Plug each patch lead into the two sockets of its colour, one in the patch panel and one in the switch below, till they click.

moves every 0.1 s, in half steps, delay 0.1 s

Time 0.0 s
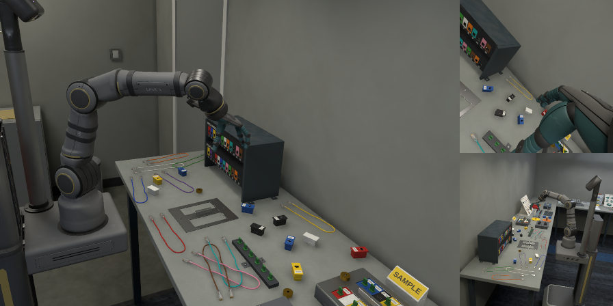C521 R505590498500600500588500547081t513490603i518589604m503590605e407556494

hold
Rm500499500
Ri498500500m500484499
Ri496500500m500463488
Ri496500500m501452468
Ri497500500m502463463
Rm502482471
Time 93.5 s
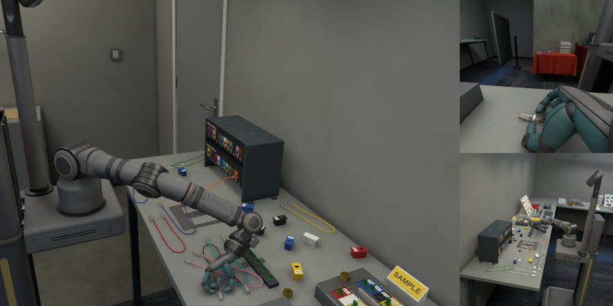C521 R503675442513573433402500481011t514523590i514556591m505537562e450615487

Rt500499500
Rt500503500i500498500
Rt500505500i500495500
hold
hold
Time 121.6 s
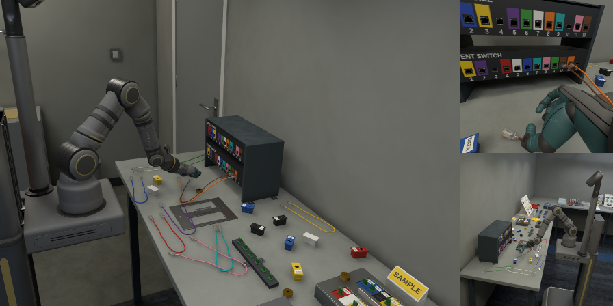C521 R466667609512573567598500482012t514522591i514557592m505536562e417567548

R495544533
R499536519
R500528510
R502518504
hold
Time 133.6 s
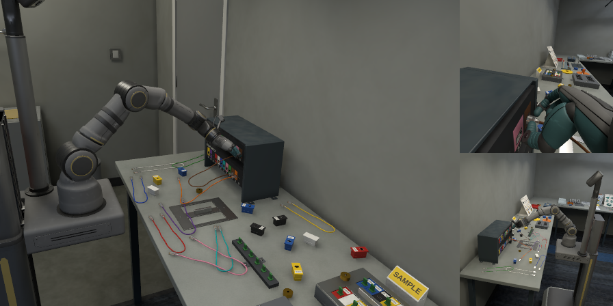C521 R516629578564573523540493409007t515524591i515550592m505538553e425565538

Rt499498500m500498506
Rt500501500m500499506
Rt500503500m500500505
hold
hold
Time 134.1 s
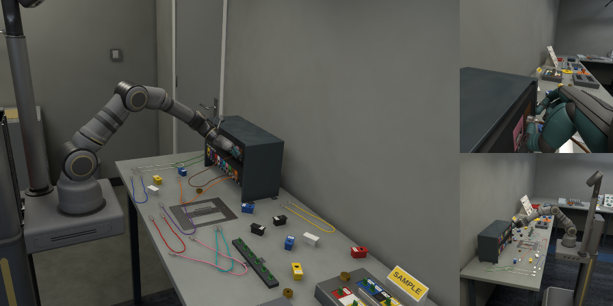C521 R516629578564573523540493409009t514523591i515554592m505536561e425565538

R492486497m500500501
R483470493t500498500i500503500
R467456487500498500500
R456448479500494500500
R449450475502484501500
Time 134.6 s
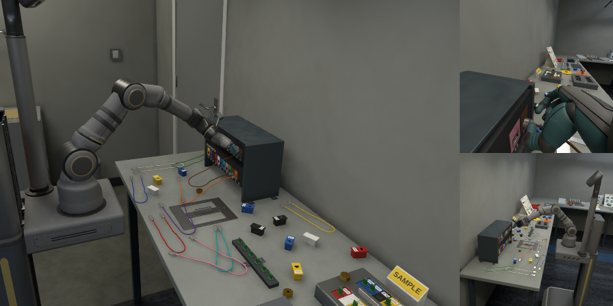C521 R513624577564573523540493409011t514523591i514557592m505536562e421561535

R450458473505472503500
R464472478507458505500
R480484484508452506500
R492494490507456505500
R497498493505464503500
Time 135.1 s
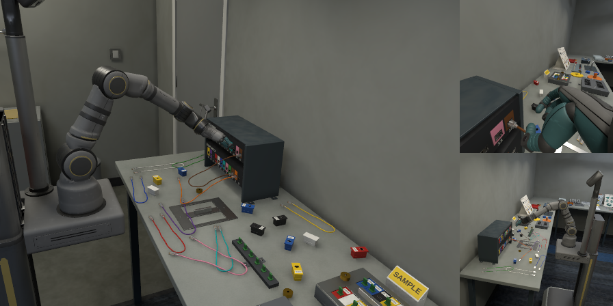C521 R505618573555573540561498421012t514522591i514557592m505536562e410551524

R501498496503478502500
hold
hold
hold
hold
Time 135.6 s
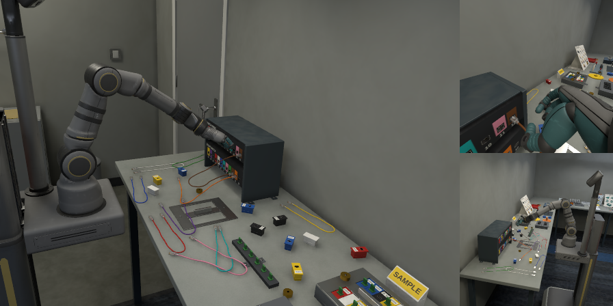C521 R504617573549573548570500429012t514522591i514557592m505536562e408550522

B500502500
B500508500
B500517500
B500527500
B500536500
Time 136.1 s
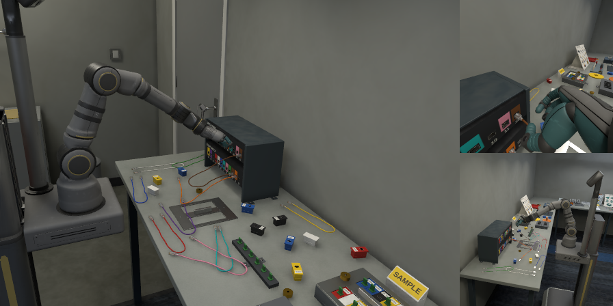C521 R501617578549573548570500429012t514522591i514557592m505536562e406550527

B500543500
B500550500
B501557500
B501563501
B500567501
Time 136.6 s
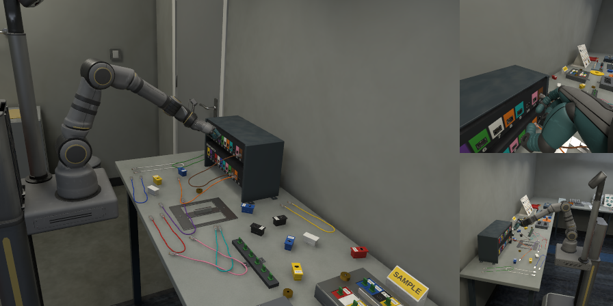C521 R489617603549573548570500429012t514522591i514557592m505536562e393550552

B500569500
B500571500
B500573500
B500573500
R500500500 B501571500
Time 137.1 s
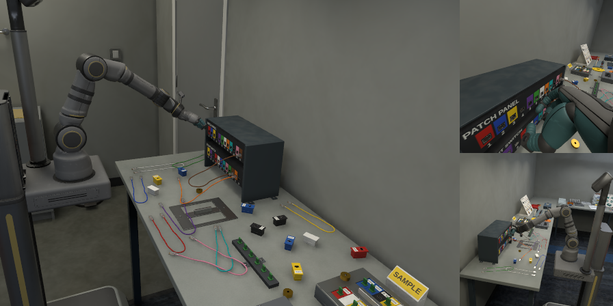C521 R472617636549573548570500429012t514522591i514557592m505536562e376550585

B501567500
B500563500
B500558500
B500552501
B500545501
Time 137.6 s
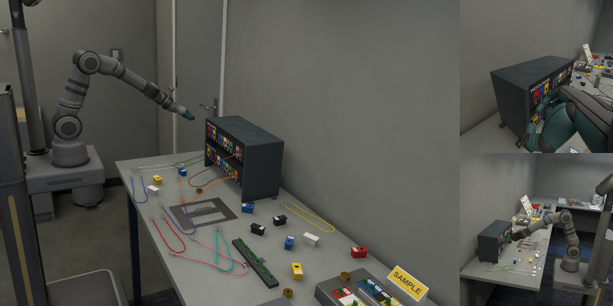C521 R457617665549573548570500429012t514522591i514557592m505536562e361550614

B500538500
B501529500
B501520500
B500511500
hold
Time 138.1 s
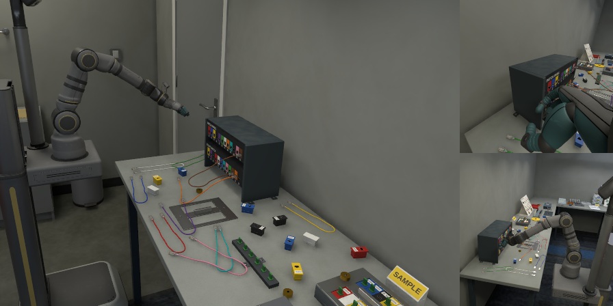C521 R451618678549573548570500429012t514522591i514557592m505536562e355550626

hold
hold
hold
hold
hold
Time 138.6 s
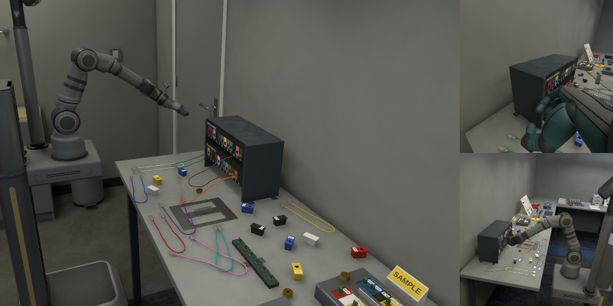C521 R451617677549573548570500429012t514522591i514557592m505536562e355550626

hold
R512526496
R523558494
R540598491
R552624487
R561648486
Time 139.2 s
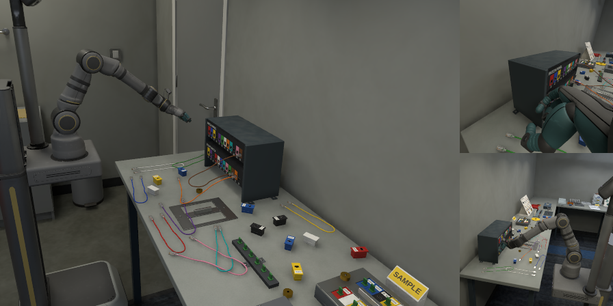C521 R456630676549573548570500429012t514522591i514557592m505536562e362554630

R565660484
R561656486
R555640484
R542608488
R530576489
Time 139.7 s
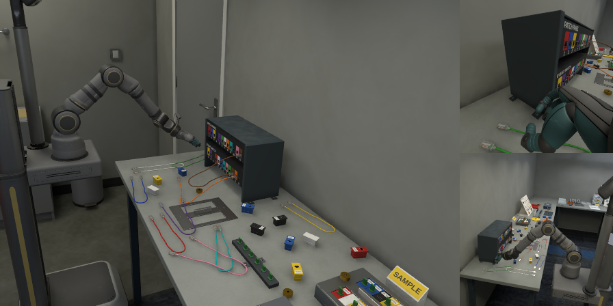C521 R467659674549573548571500429012t514522591i514557592m505536562e379570639

R516542494
R508520496
hold
hold
R500500500499500502500
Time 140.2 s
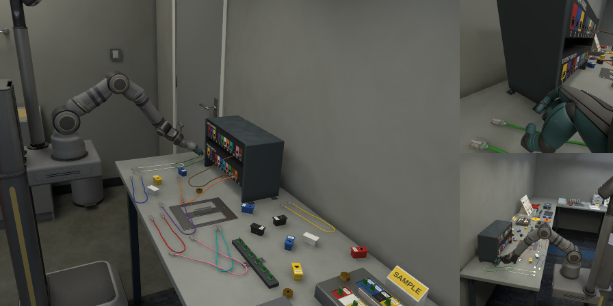C521 R470665673549573548570500429012t514522591i514557592m505536562e382575640

hold
hold
hold
hold
R521508519500498500500
R542516538500494500500
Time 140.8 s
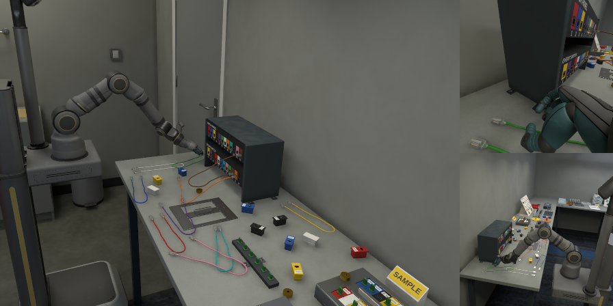C521 R470665673548573548571500429012t514522591i514557592m505536562e383575640

R559528555502492501500
R561534559503490499500
R549538548
R534542535
R520536521500498500500
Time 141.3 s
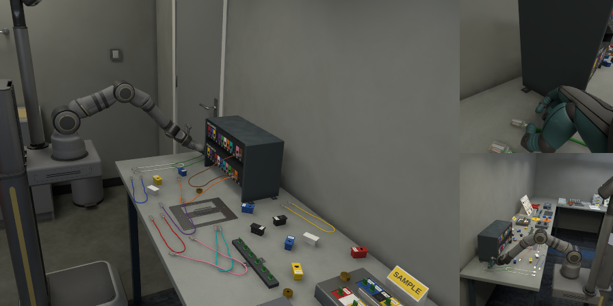C521 R480671683546573551574501433012t514522591i514557592m505536562e388589644

R512530511
R507518505
hold
hold
hold
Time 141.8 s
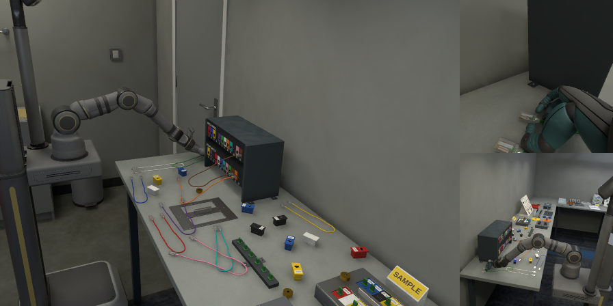C521 R482675686545573551574500433012t515522591i515557592m505536562e389593645

Rt500503500i500497500
Rt500505500i500495500
hold
Ri501495500
Ri501495500
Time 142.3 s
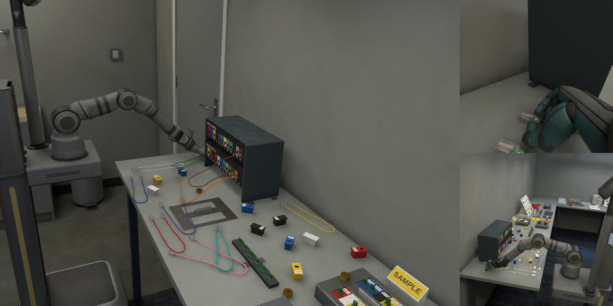C521 R482676686545573551574500433005t515526591i515552591m505536562e389593645

Rt499501500i500495500
Rt499502500i500495500
Rt500498500i500499500
Rt500506497i501494497m500500499
Rt501512494i503488493m500500498
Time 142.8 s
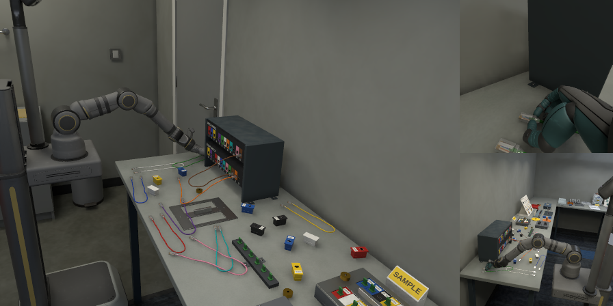C521 R482676686545573551574500433003t515527590i515548592m505536562e389593645

Rt501516491i503485490m500500497
hold
Rt501516491m500500497
hold
Rm500500497
hold
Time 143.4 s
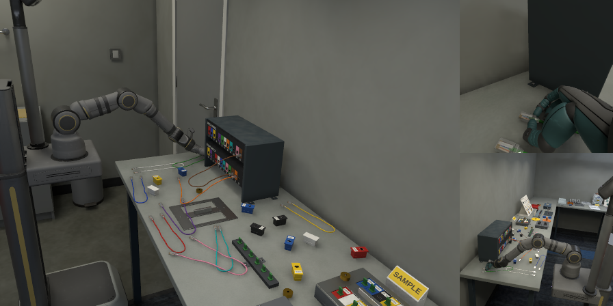C521 R482676686545573551574500433001t516528590i516547591m506536556e389593645

hold
R500486500i503485490m500500498
R498466499502500497500
R494434491508500491500t501514492i503486492m500501498
R487404484516502487500t500510495i502490495
R478370473525502478500t500507496i502492496m500501499
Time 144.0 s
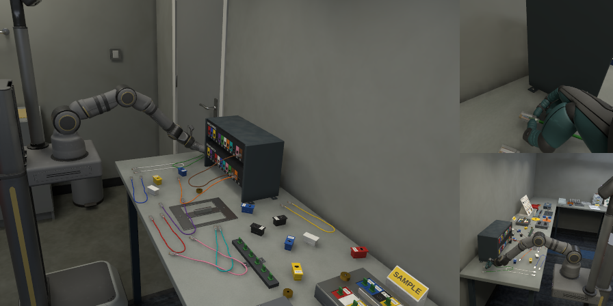C521 R481667685548570553574500433002t516528591i515547592m506537554e387586644

R472346464534504472500m500501499
R465332459536504469500t500508496i501492495
R465328459535506471500t500510495i500490494
R466328462531508473500t501511494i501489493
R467328463527508475500t501513494i501488492
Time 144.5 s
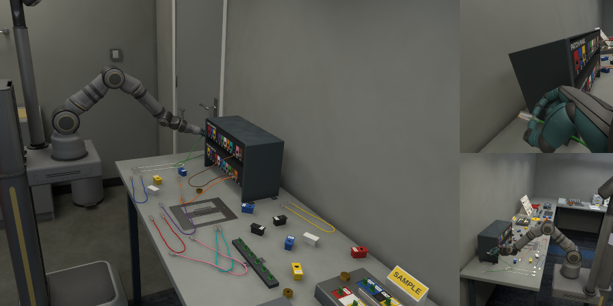C521 R475634678562545564572501430002t515528590i520547592m506538553e376564633

R473328469523510477500t502515492i499486490
R480328476522512479500t503516491i502485489
R491328489519514479500
R502328501519514479500t503514493i503486491
R509328511519514479500t502510495i502490494
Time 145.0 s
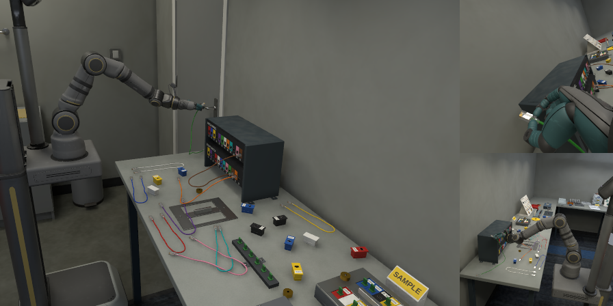C521 R472598674572525564566501425002t514528590i516547592m506538553e362552626

R514330519518516481500t501507497i501493496
R516328523516516480500t502507497
R517328524516516480500
R517340521516516480500t501509496i502491495
R515358517514514483500t501511495i502490494
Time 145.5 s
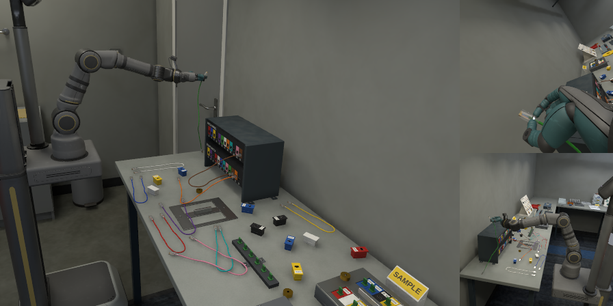C521 R475563678581507558558502418002t516527591i515547592m506538553e359551627

R513392513510512485500t501512493i502488492
R509424508507508490500t502514493i502487491
R505458503t501515492i501485490
Rt502516491i502485489
R502492501501500498500
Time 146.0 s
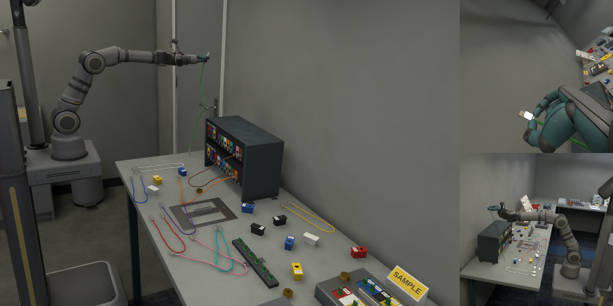C521 R477548680585499553553502415002t515528591i516547592m506538553e361553629

Rt502512494i502488492
Rt501507496i501492495
R501500498t501507497
hold
hold
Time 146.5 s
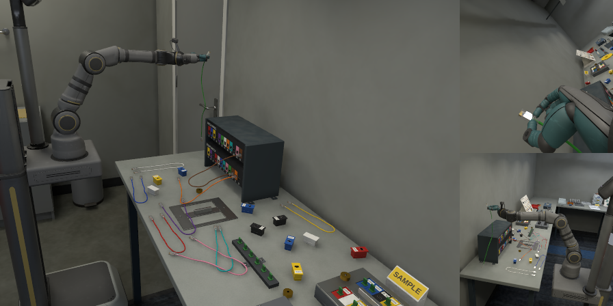C521 R477547680585498553553502415003t515527591i515547592m506538553e361553630

hold
hold
hold
hold
hold
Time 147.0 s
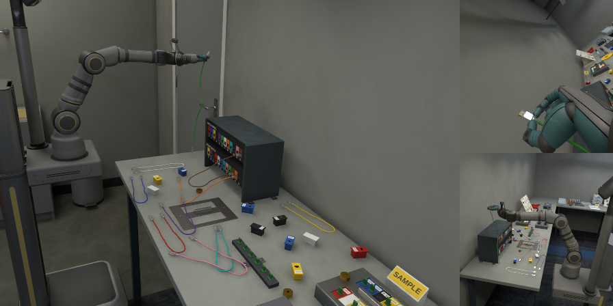C521 R477548680585498553553502415003t515527591i515547592m506538553e361553630

hold
hold
hold
hold
hold
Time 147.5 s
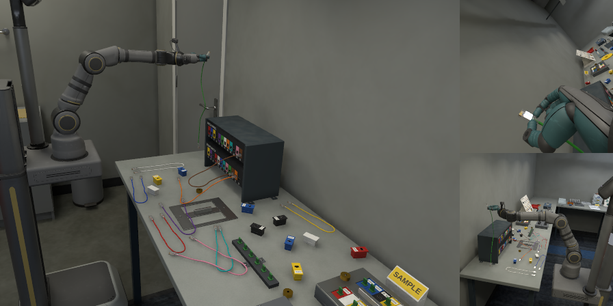C521 R477548680585498553553502415003t515527591i515547592m506538553e361553630

hold
hold
hold
hold
hold
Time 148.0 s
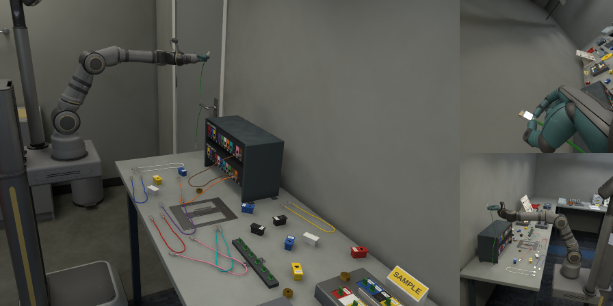C521 R477548680585498553553502415003t515527591i515547592m506538553e361553630

hold
hold
hold
hold
hold
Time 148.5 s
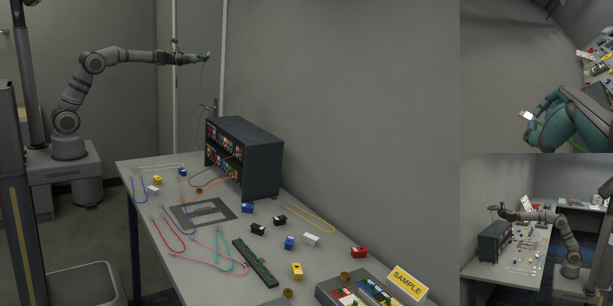C521 R477548680585498553553502415003t515527591i515547592m506538553e361553630

hold
hold
hold
R496500495
R479500478499500502500
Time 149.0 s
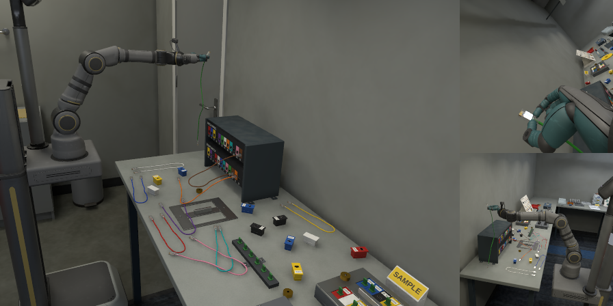C521 R477548680585498553553502415003t515527591i515547592m506538553e361553629

R456498458
R442498433496500502500
R436500413495502504500
R439502390t501509496i502491494
R442504373497502505500t501511495i502490493
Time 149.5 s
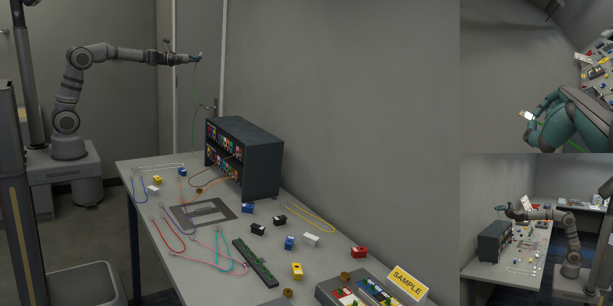C521 R466548667585501553553501415003t515527591i515547592m506538553e348547621

R447506352497500505500t502512494i503488492
R453508335495500507500t502514493i503487491
R464508323t502515492i502485489
R475508320497500505500t502516491
R482510335t502514493i503486491
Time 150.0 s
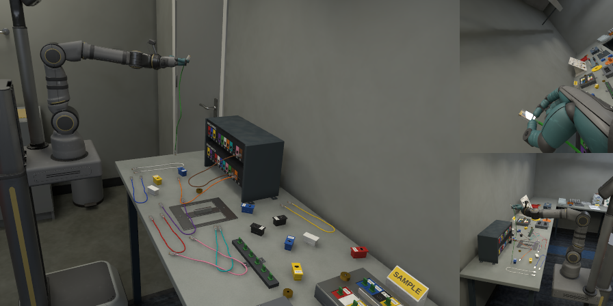C521 R457549634585504553553500415002t515527591i515547592m506538553e329546610

R488510356498502503500t501510496i502490494
R491508382498502503500t501507497i502492495
R494510403
R498530433
R501556457
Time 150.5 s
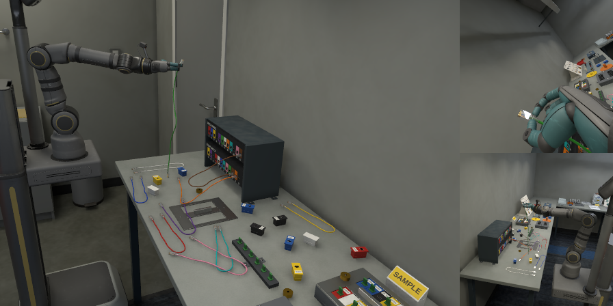C521 R455551610585506552553500415002t516527591i517547592m506538553e323547604

R505588465
R509606458
R516614445t501508496i500491494
R521612434499500502500t501510496i500490493
R525610425t502511495i501489492
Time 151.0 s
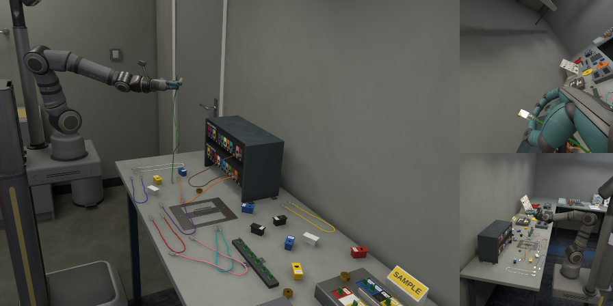C521 R456570600585506552552500415002t516527591i517547592m506538553e328549592

R527612419498504506500t502513494i502487491
R525620420497514512500t502514493i502486490
R524626429494524520500t502516491i503485489e573498511
R520630443491536528500e578494532
R517628454489546534500e581500527
